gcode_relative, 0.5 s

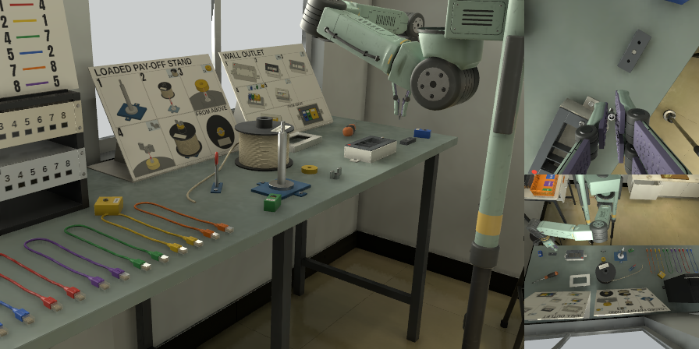R 391 -466 116, 1 -1 -100, -98 -21 0, 8. Base. Camera 94 1282 464, 37 -88 -31, -92 -39 1

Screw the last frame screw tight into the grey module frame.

G91 G1 X32.4 Y83.1 Z7.1 A0.1 B0.3 C52.5 S0.0
